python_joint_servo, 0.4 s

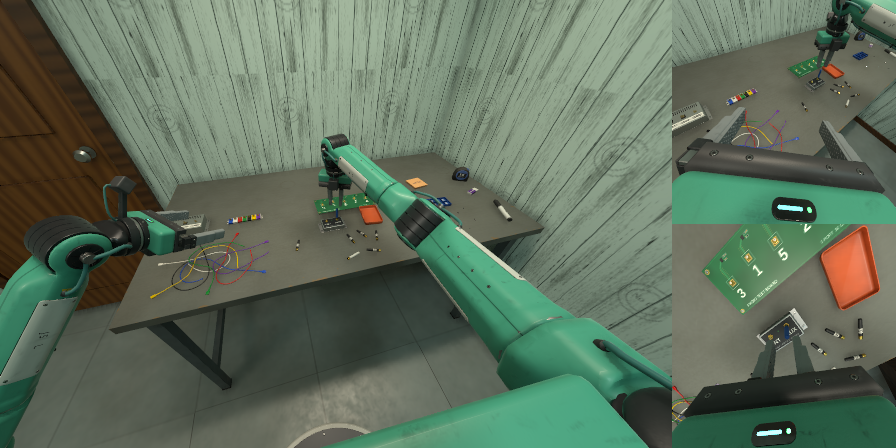R joints 75 7 -50 39 -130 100 46, 808 -160 105, 0 0 -100, -39 -92 0, 26. L joints 32 43 -15 127 -122 72 3, 594 212 244, 69 -53 -49, -64 -76 -8, 110. Torso joints 592. Camera 139 -17 591, 74 -16 -66, -21 -98 0
right.servo_j([1.315, 0.127, -0.867, 0.674, -2.264, 1.748, 0.795])
right.gripper.move(0.026)
left.servo_j([0.557, 0.746, -0.259, 2.213, -2.134, 1.253, 0.050])
left.gripper.move(0.110)
torso.move(0.592)

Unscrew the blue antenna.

right.servo_j([1.311, 0.133, -0.866, 0.691, -2.262, 1.755, 0.801])
